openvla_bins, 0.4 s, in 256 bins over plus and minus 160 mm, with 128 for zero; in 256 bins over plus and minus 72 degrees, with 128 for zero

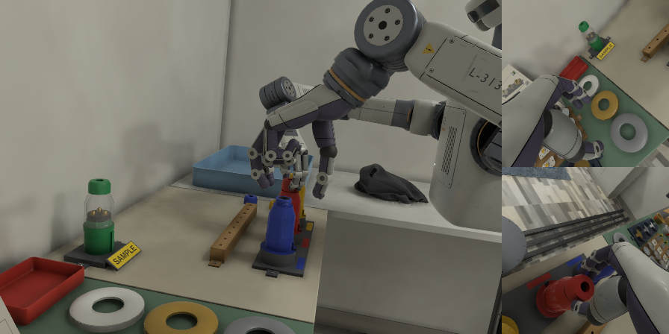R 95 35 990, -9 97 22, 31 24 -92, 35, tips 14 21 124, 25 71 125, 6 72 125, -9 40 58, -21 40 53. L 56 21 567, -9 97 22, 89 18 -42, 59, tips 15 -10 124, 24 -84 126, 6 -84 126, -10 -40 66, -21 -39 60. Camera 1171, 9 -97 -21

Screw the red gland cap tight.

128 128 128 121 195 143 55 129 133 126 128 126 127 128 126 127 127 129 128 128 129 127 128 128 128 128 128 128 157 128 128 128 128 128 128 128 128 128 128 128 128 128 128 128
